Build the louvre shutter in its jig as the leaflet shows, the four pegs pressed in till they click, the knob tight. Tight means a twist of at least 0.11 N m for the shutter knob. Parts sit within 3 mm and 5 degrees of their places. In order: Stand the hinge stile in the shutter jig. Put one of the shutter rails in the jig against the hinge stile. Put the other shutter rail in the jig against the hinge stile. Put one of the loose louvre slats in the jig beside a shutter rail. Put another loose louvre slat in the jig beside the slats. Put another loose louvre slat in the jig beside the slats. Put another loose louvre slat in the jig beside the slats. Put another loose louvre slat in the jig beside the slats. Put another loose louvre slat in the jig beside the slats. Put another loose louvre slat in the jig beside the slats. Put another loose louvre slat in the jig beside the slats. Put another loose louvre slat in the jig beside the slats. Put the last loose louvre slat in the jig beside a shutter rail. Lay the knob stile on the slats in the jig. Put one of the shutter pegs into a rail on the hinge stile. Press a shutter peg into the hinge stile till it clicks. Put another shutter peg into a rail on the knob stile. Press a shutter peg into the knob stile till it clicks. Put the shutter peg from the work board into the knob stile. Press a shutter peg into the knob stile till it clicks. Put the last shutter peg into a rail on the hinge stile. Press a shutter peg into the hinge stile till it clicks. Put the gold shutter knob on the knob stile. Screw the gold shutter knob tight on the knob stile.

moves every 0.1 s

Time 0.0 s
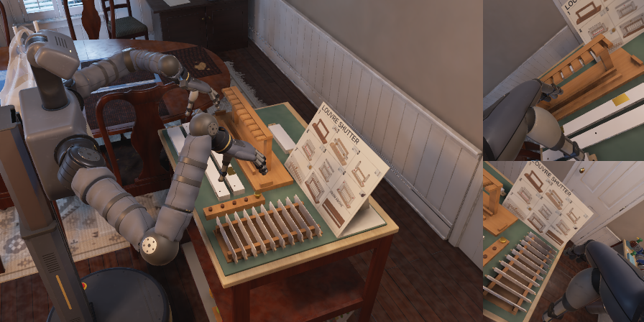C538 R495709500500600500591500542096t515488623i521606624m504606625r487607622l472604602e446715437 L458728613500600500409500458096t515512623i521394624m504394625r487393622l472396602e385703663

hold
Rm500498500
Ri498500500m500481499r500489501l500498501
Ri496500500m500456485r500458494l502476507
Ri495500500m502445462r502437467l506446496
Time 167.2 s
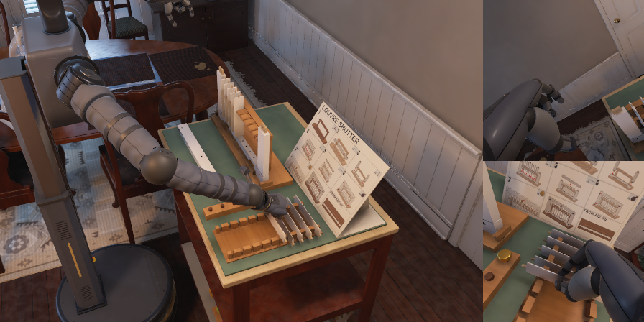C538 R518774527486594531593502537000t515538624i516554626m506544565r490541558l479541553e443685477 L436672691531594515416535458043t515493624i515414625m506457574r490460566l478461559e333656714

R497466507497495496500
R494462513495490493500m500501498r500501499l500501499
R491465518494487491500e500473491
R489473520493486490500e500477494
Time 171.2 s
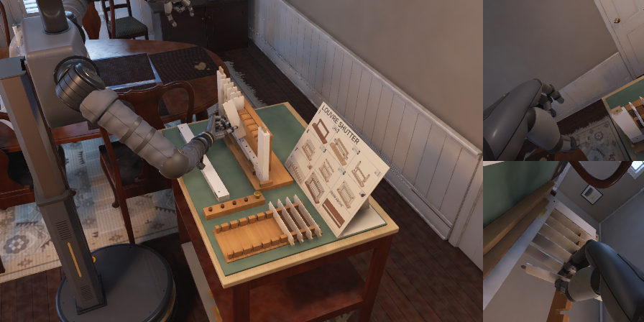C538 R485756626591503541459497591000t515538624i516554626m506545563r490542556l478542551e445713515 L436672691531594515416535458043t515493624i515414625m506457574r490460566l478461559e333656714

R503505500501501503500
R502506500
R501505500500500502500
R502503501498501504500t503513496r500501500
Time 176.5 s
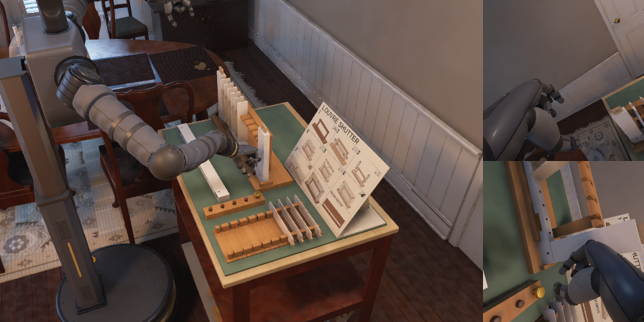C538 R503762563533593483553497585005t515532624i516562626m507543574r490541566l479539559e447686483 L436672691531594515416535458043t515493624i515414625m506457574r490460566l478461559e333656714

R518503468504512513500
R518504468504513513500
R519505469505513513500
R519506471507513512500e502490498
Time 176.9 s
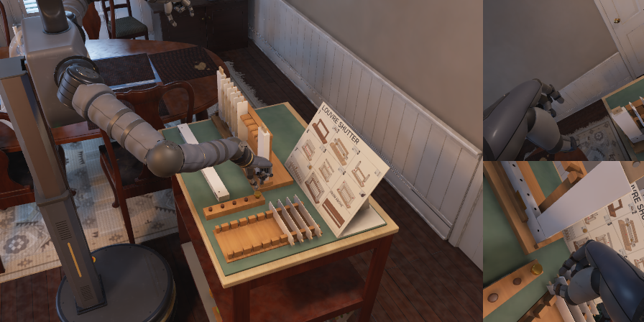C538 R509764551514598484566503575005t515532624i516562626m507543574r490541566l479539559e447681480 L436672691531594515416535458043t515493624i515414625m506457574r490460566l478461559e333656714

R518507472508512511500
R519506474509513510500
R518507475510513509500
R517508477511513509500
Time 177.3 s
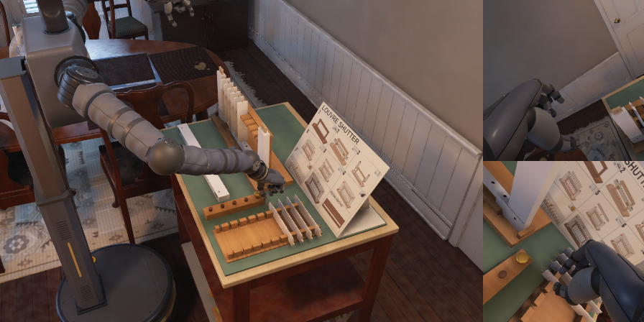C538 R518768539495600499580505560005t515532624i516562626m507543574r490541566l479539559e448679480 L436672691531594515416535458043t515493624i515414625m506457574r490460566l478461559e333656714

R517508479512512508500
R516508481513512507500
R514510483513512506500
R512511485513512505500
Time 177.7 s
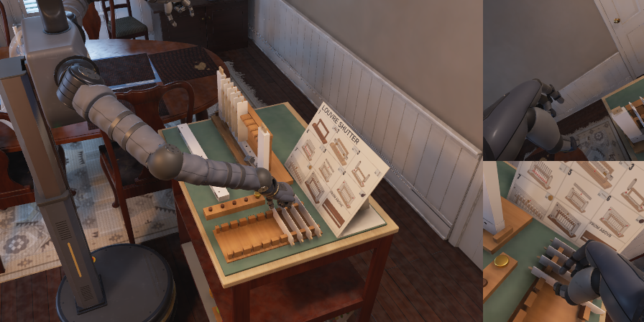C538 R524772532486597519589504545005t515532624i516562626m507543574r490541566l479539559e447685482 L436672691531594515416535458043t515493624i515414625m506457574r490460566l478461559e333656714

R508510490511510503500
R504508494508507502500
R501504498505504501500
hold
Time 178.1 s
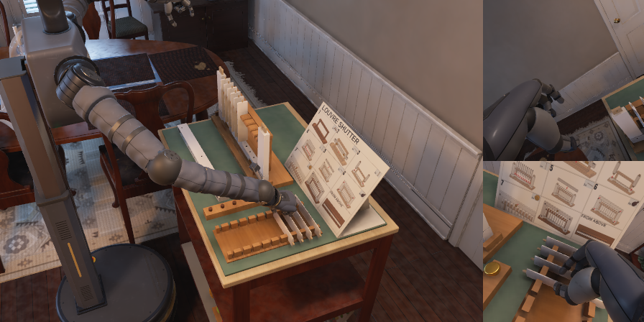C538 R526775530485594531593503537005t515532624i516562626m507543574r490541566l479539559e445691484 L436672691531594515416535458043t515493624i515414625m506457574r490460566l478461559e333656714

hold
hold
R500508501
R499515501500500499500
R499517501
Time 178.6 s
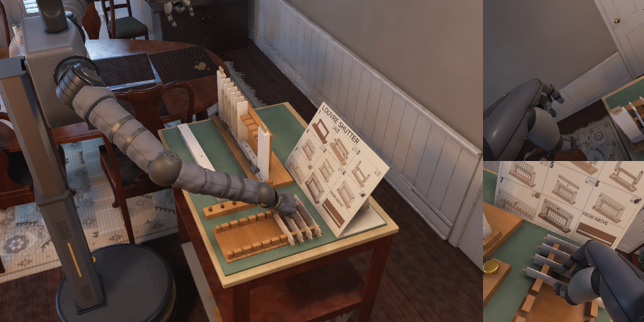C538 R526778530486594531593502537005t515532624i516562626m507543574r490541566l479539559e445693485 L436672691531594515416535458043t515493624i515414625m506457574r490460566l478461559e333656714

R500514500
R500511500
R500507500
R500504500
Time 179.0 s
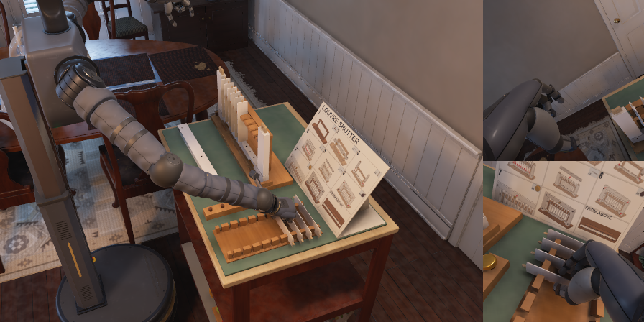C538 R526782530486594531593502537005t515532624i516562626m507543574r490541566l479539559e445697488 L436672691531594515416535458043t515493624i515414625m506457574r490460566l478461559e333656714

hold
hold
hold
Rt500504500i500495500
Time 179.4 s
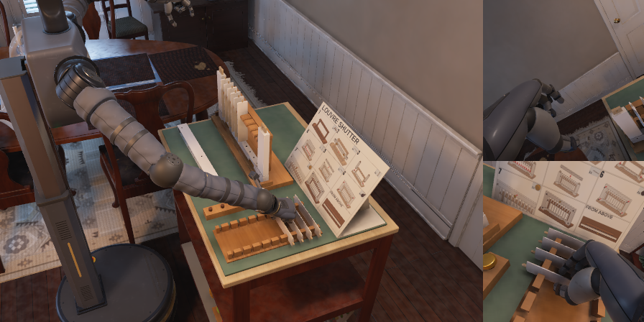C538 R526783530486594531593502537005t515532624i516562626m507543574r490541566l479539559e445697488 L436672691531594515416535458043t515493624i515414625m506457574r490460566l478461559e333656714

hold
Rt500504500i500494500
Rt501504500i501494500
Rt500504500i501494500
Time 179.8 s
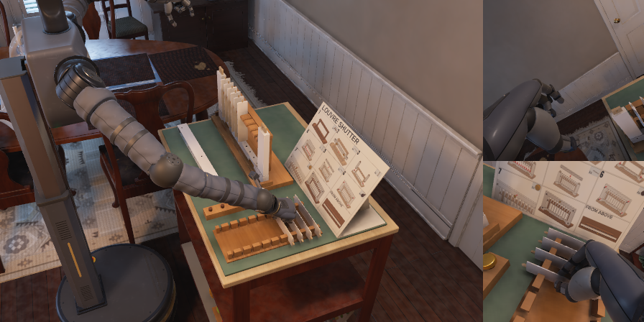C538 R526783530486594531593502537000t515536624i516556626m507543574r490541566l479539559e445697488 L436672691531594515416535458043t515493624i515414625m506457574r490460566l478461559e333656714

Rt501500500i500498499
Rt500505498i501493497m500500499r500500499
Rt501511496i502489495m500500497r500500497l500500497
Rt501515495i502486495
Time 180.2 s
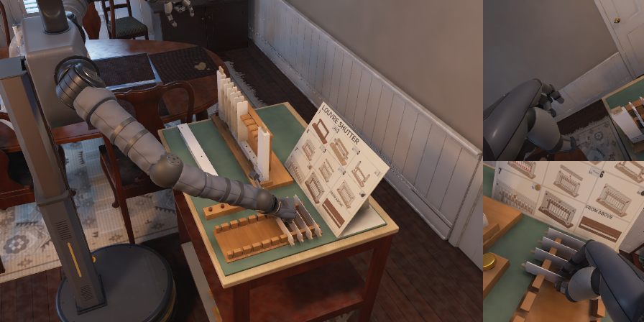C538 R526783530486594531593502537000t515537624i516554625m507543572r490541564l479539558e445697488 L436672691531594515416535458043t515493624i515414625m506457574r490460566l478461559e333656714

Rm500500497r500500497
Rm500500497r500500497l501501498
Rm500500497l501501498
R499498500i503486494m500500497r500500497l501501498
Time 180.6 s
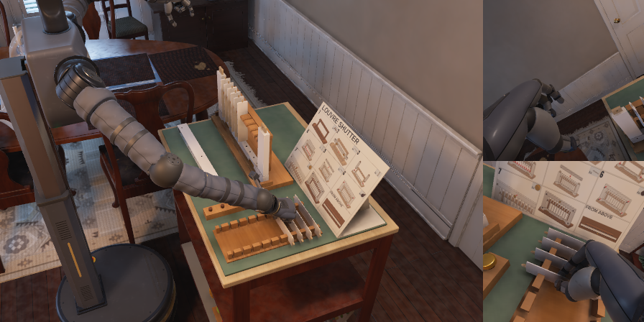C538 R526783530486594531593502537000t515538624i516554626m507543569r490541561l479540555e445697488 L436672691531594515416535457043t515493624i515414625m506457574r490460566l478461559e333656714

R499495500m500500497l500500498
R500490500m500500497r500501497l500500498
R500485500
R500480500m500500497r500501498l500501498
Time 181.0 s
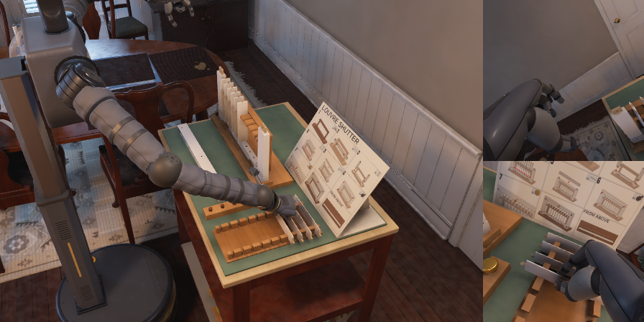C538 R526778530486594531593502537000t516537624i518554625m507543566r490541558l479540553e445694486 L436672691531594515416535458043t515493624i515414625m506457574r490460566l478461559e333656714

R500475500e503481488
R500467500500499501500m500501498r500501498
R500457500501497502500
R500452499502496503500
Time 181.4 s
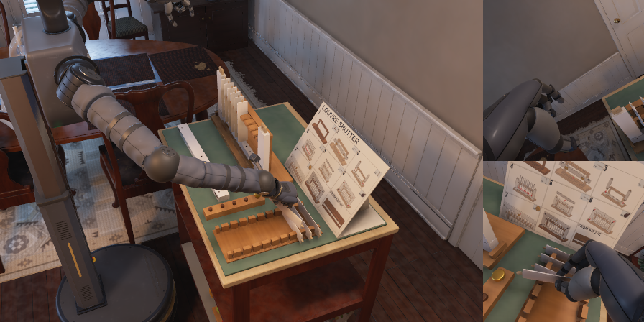C538 R526762530484594531592503539000t514538624i518554625m507544563r490542556l478541551e445685479 L436672691531594515416535458043t515493624i515414625m506457574r490460566l478461559e333656714

R500449499501497503500t504513495i501487495m500501499r499501499
R500449499
R499449499499500501500
R499449500498502499500e495474487
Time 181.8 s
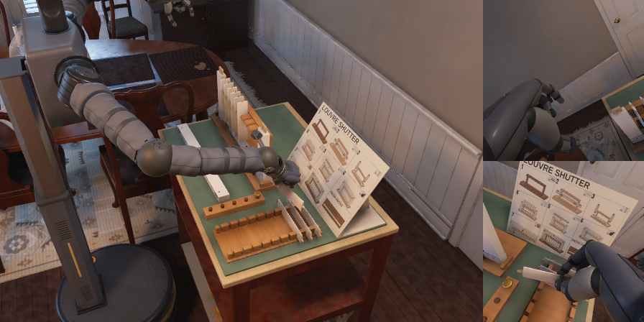C538 R525740529482594530591505540000t515538624i518554626m507545562r490543556l478541551e443674473 L436672691531594515416535458043t515493624i515414625m506457574r490460566l478461559e333656714

R499449501498503498500
R500454501499502498500
R500464501501501498500
R500477501
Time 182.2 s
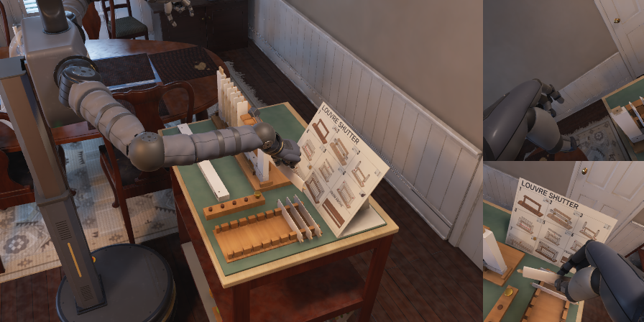C538 R526723530486594530593502537000t515538624i517554626m507545562r490543556l478541551e440667469 L436672691531594515416535457043t515493624i515414625m506457574r490460566l478461559e333656714

R501490500
hold
hold
hold
R499501500 L499501500
